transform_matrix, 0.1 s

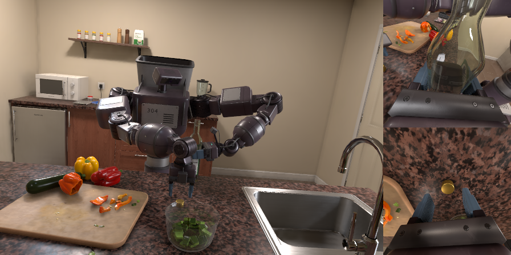R 703 128 59, 1 0 -100, 1 100 0, 61. L 459 181 138, 11 -98 -16, -99 -11 1, 62. Camera 1602 85 514, -97 6 -22, 4 99 10
right matrix: -1.000 0.007 0.006 0.703 0.007 1.000 -0.003 0.128 -0.006 -0.003 -1.000 0.059; gripper: 0.061
left matrix: 0.028 -0.994 0.110 0.459 -0.158 -0.113 -0.981 0.181 0.987 0.010 -0.160 0.138; gripper: 0.062

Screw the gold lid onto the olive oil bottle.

right matrix: -1.000 0.007 0.006 0.702 0.007 1.000 -0.003 0.129 -0.006 -0.003 -1.000 0.044
left matrix: 0.031 -0.993 0.110 0.459 -0.159 -0.114 -0.981 0.182 0.987 0.013 -0.162 0.138; gripper: 0.052
